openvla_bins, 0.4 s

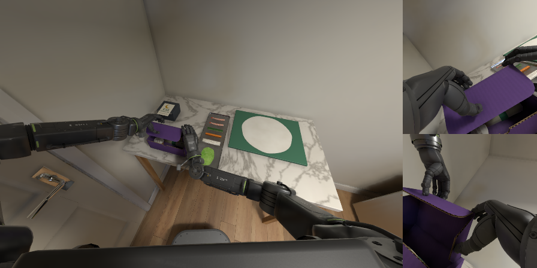R -85 1 670, -33 -42 85, -4 -89 -45, 67, tips 12 -1 104, 18 79 106, 3 80 105, -10 80 102, -23 79 90. L -202 -36 659, 36 40 84, -28 91 -31, 45, tips 13 -10 104, 17 -68 105, 3 -68 105, -10 -68 102, -23 -70 92. Base. Head -2 50. Camera 657, 0 -64 -77

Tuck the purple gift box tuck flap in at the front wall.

128 128 128 128 128 128 215 128 128 128 128 128 127 128 128 128 128 128 128 128 128 128 129 132 139 128 128 128 138 128 128 128 128 128 128 128 128 128 128 128 128 128 128 128 128 128 128 128 128
